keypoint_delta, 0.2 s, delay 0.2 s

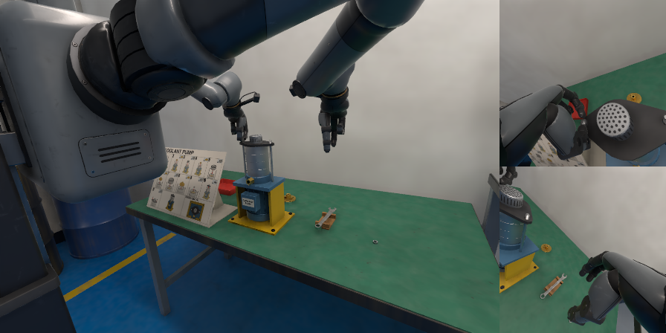R 214 136 658, 0 100 0, 39 0 92, 62, tips 17 8 123, 27 86 125, 6 86 125, -13 41 66. L -40 144 877, 0 100 1, -8 1 -100, 5, tips 16 -31 107, 25 -59 109, 6 -45 63, -14 -43 57. Base. Camera 456, -2 27 96, 100 8 0

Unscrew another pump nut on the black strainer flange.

R500500500498500496502500504t500500500i500500500m500500500r500500499 L502500502485500513515500486t501498500m500502509r500502507 B500500500
